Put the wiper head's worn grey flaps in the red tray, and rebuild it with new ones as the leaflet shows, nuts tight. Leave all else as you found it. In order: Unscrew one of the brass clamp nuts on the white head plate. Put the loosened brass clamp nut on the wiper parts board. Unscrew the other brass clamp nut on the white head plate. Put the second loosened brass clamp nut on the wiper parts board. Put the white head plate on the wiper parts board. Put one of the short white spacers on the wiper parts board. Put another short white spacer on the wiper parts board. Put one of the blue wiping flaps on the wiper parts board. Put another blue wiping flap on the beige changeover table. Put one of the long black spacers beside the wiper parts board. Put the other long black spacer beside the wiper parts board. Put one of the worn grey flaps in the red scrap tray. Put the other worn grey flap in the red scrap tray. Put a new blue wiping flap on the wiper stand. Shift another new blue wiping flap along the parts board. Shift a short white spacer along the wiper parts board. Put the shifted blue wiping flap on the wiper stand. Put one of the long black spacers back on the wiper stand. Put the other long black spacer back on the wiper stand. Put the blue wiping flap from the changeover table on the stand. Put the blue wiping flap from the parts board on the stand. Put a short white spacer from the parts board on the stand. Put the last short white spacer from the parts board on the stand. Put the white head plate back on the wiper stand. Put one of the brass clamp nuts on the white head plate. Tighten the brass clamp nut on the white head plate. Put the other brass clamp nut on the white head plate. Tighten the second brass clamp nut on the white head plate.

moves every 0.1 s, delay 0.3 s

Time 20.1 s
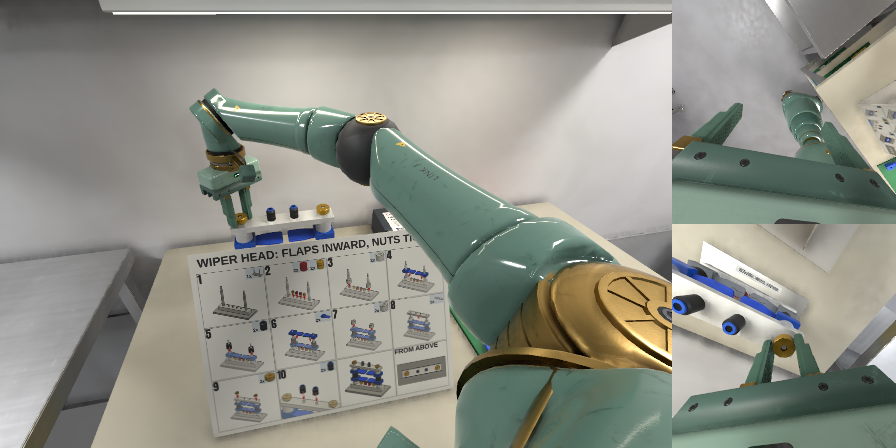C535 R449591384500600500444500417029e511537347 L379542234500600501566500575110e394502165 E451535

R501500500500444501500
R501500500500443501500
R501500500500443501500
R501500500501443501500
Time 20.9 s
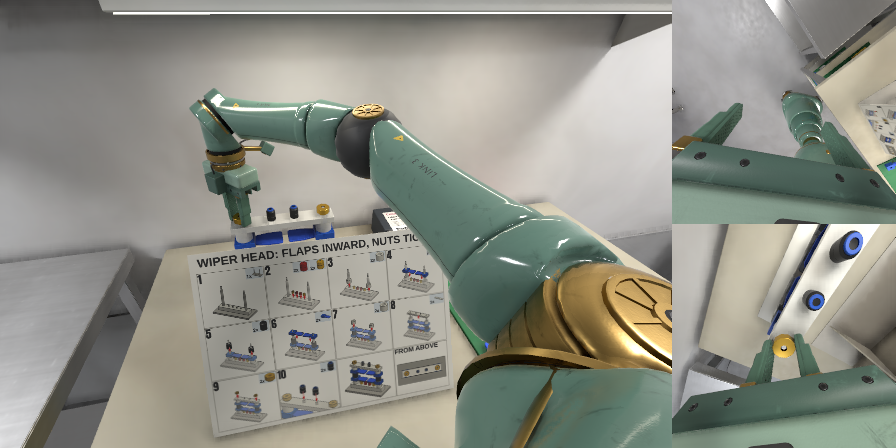C535 R449591384500600500586500450029e511534346 L379542234500600501566500575110e394502165 E451535

R501500500500444501500
R501500500500443501500
R501500500500443501500
R500500500500443501500
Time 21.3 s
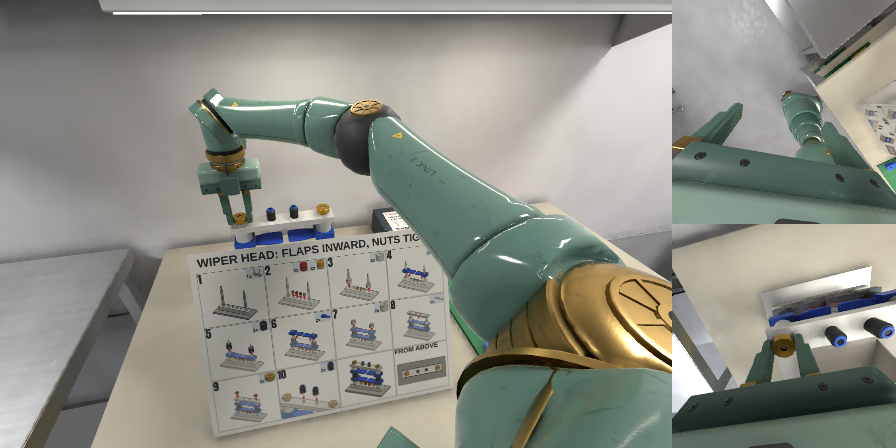C535 R449591384500600500595500532029e511533346 L379542234500600501566500575110e394502165 E451535

R500500500500444501500
R500500500500443501500
R501500500500443501500
R501500500499444501500
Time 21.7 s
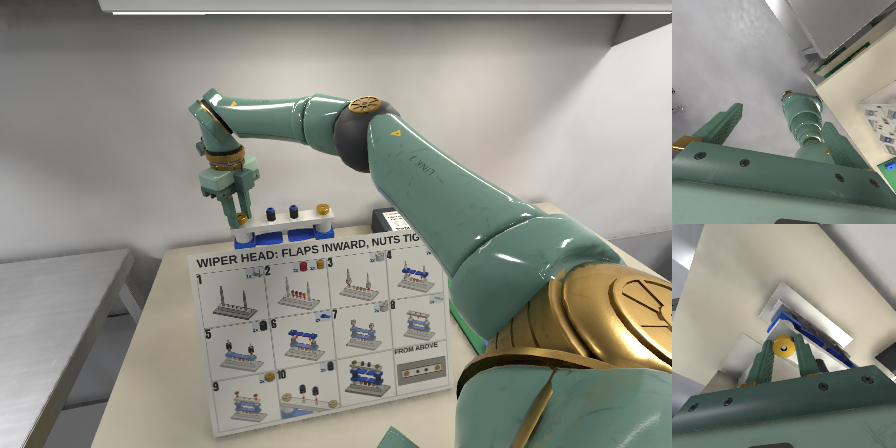C535 R449591384501600500538499593029e511532346 L378542234500600501566500575110e394502165 E451535

R500500500499444501500
R500500500500443501500
R500500500500443500500
R501500500500443500500
